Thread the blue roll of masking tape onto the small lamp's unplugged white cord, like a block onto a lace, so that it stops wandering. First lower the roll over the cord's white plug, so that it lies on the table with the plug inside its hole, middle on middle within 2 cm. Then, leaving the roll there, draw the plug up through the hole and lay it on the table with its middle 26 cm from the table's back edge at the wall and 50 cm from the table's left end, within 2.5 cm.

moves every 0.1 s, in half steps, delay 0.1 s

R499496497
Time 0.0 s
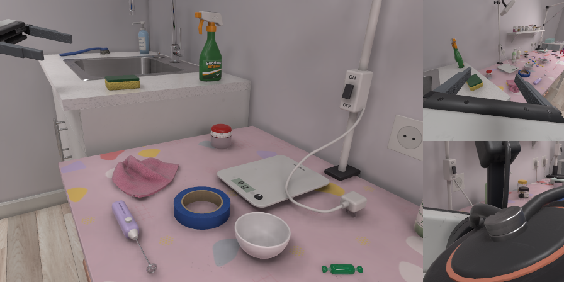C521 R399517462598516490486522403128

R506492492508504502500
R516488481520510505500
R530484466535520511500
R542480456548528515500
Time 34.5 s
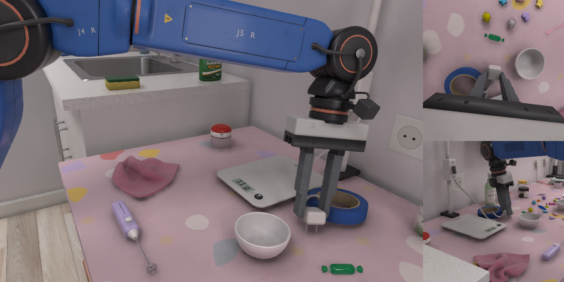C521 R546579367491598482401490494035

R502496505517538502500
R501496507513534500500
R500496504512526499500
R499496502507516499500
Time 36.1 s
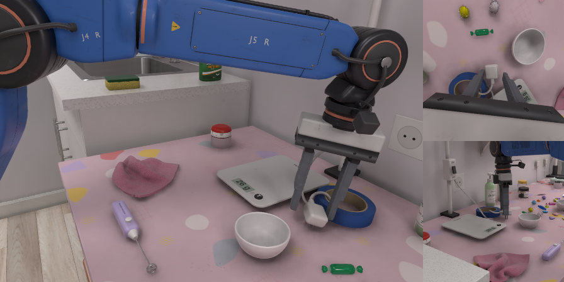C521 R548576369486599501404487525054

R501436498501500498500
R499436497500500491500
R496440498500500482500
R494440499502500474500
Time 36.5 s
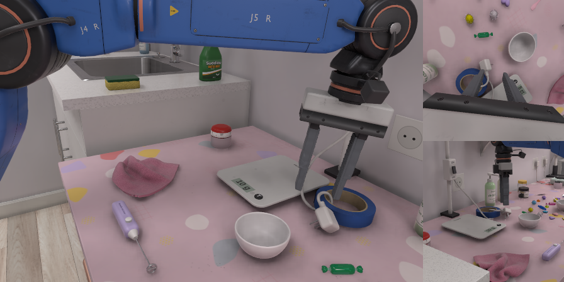C521 R548565369490600501404490525054

R493442496504502469500
R491442496503502466500
R490444497503500466500
R492448498502500470500
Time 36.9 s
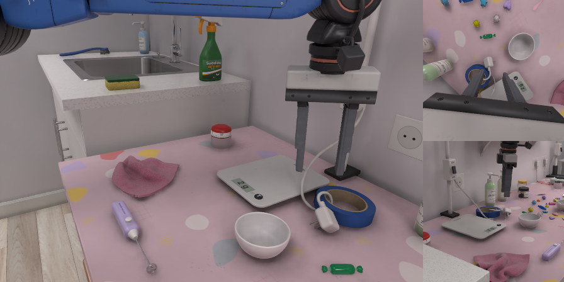C521 R547554369512599502404511526054

R492458498502500474500
R494474499
hold
hold
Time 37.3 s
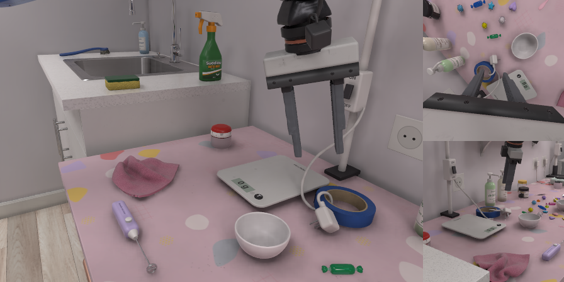C521 R546547369526597503406524526054

hold
R506514492508490506497
R514536485514480516500
R521558477521472526500
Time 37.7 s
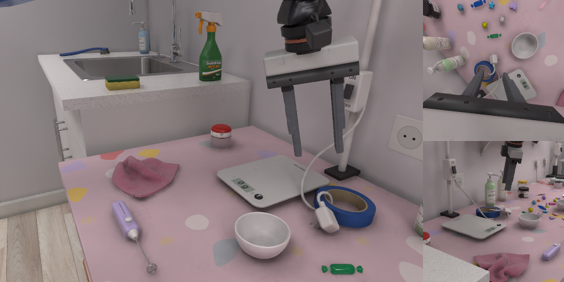C521 R547550368523597508405521522054

R521566475523468529500
R522568473526464533500
R522566473526464533500
R518558478522468527500
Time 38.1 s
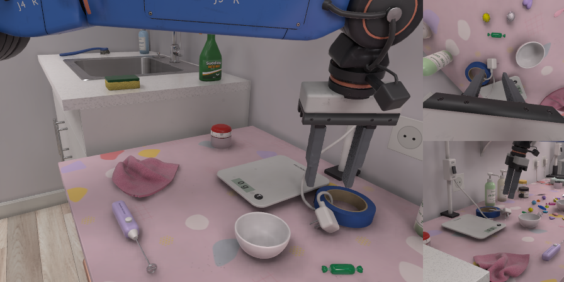C521 R552564363498597526400497501051

R510548485517476520500
R502536496510486512500
R496530503
R492526507
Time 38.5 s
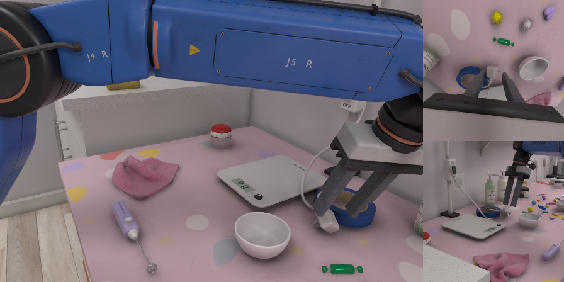C521 R554574361481592534402486485051

R493526510
R493526510
R494522508500500500460
R494510504500500500460
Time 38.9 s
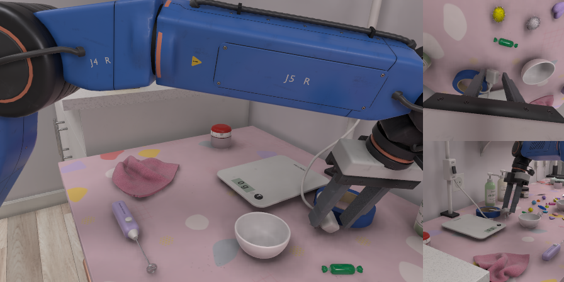C521 R553580363481592534402486485051

R497500501500500500460
hold
R498496499500500500460
R498496499500500500490
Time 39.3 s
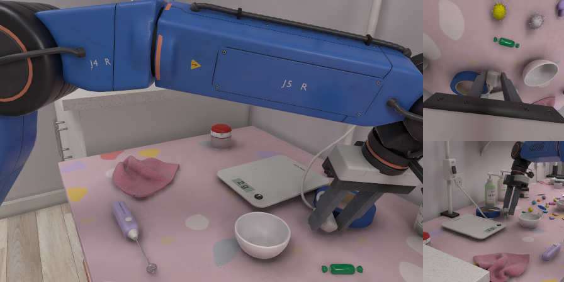C521 R553581364481592534402485485042

R498496499500500500490
R498494499500500500490
hold
hold
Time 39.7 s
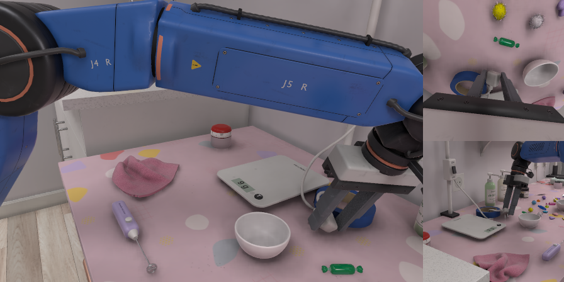C521 R553581364481592534402485485042

hold
R498496499
hold
hold
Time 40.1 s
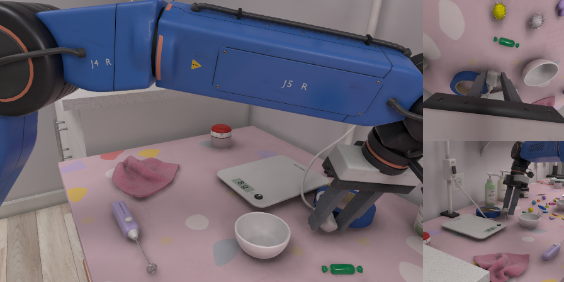C521 R553581364481592534402485485042

R495492502500512500500
R489488504498524499500
R487486505498530499500
R487488507498532499500
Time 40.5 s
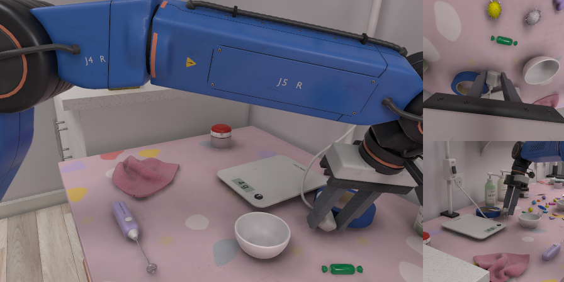C521 R551581364485592535401485496042

R487492507500532500500
R487492507500532500500
R489494508500532500500
R488496510500532500500
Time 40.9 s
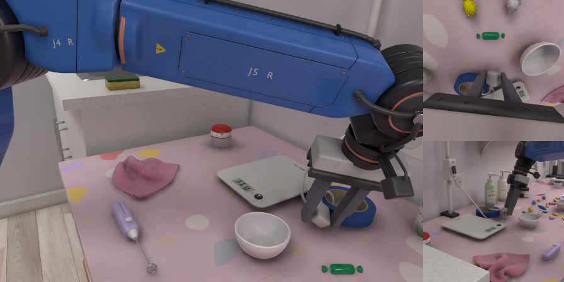C521 R549580366492593537402485515042

R488498510502532501500
R488500510503532499500
R491502509504528500500
R491500509504524500500
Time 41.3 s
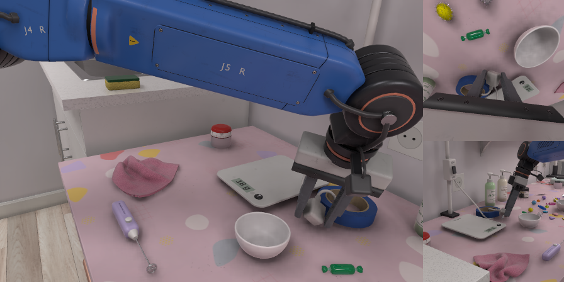C521 R548581368500592539408485537042

R494500504502514501500
hold
hold
hold
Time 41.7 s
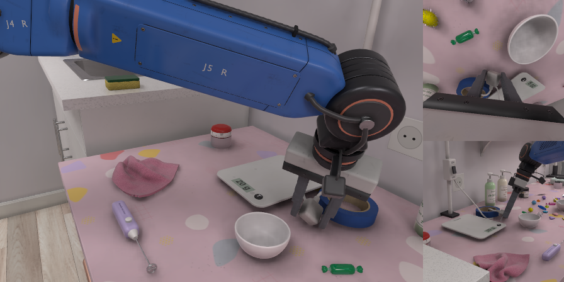C521 R547581369504592540413484546042

R498496499500500500522
hold
hold
hold
hold
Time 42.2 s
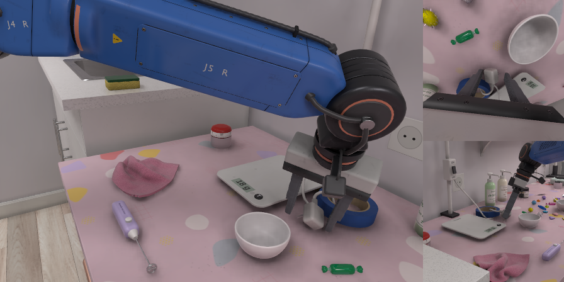C521 R547582369504592540413484546064

hold
R498484495
R497462487
R494442481
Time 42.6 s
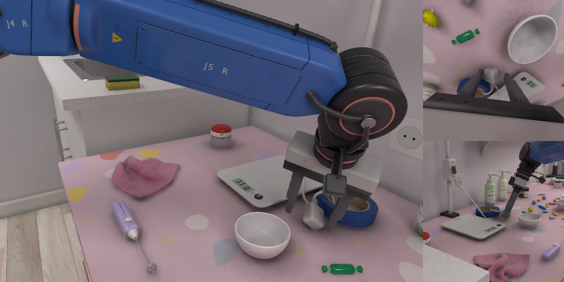C521 R547579368504592540413483546064

R493430479
R490430479495504493500
R491430482486508484500
R487430487478512476500
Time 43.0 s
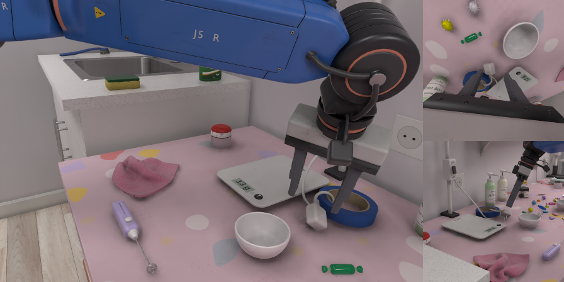C521 R545566365509593536413490549064

R487432487476512472500
R486436488478512473500
R487444489480510477500
R490460493486508484500
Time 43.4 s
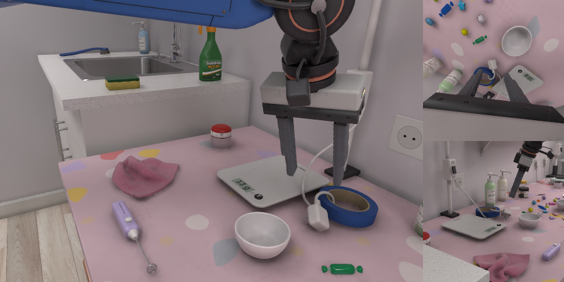C521 R543554362528594519418513556064

R495478497
hold
R498496499
hold
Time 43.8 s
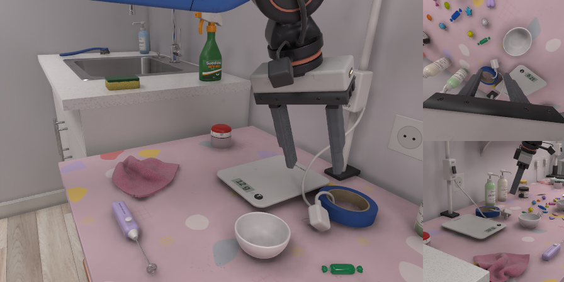C521 R542551362532594516420518557064

hold
hold
R498496499
hold
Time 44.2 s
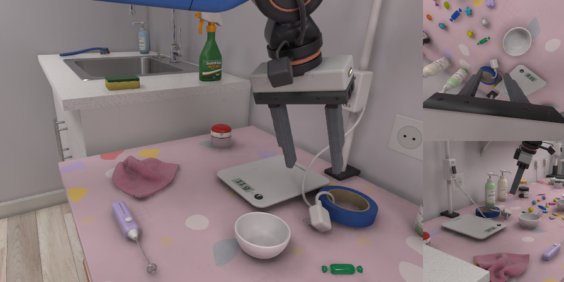C521 R542551362532594516420518557064

hold
hold
hold
hold
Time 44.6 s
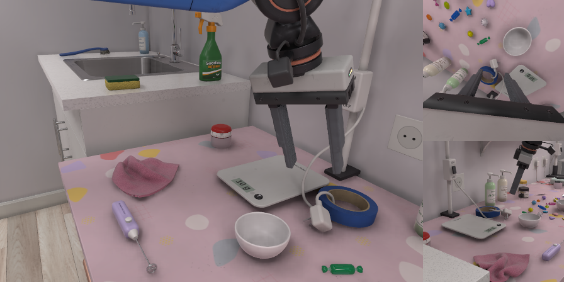C521 R542551362532594516420518557064

hold
hold
hold
hold
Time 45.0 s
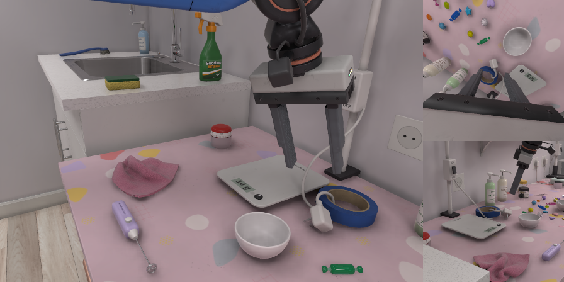C521 R542551362532594516420518557064

done
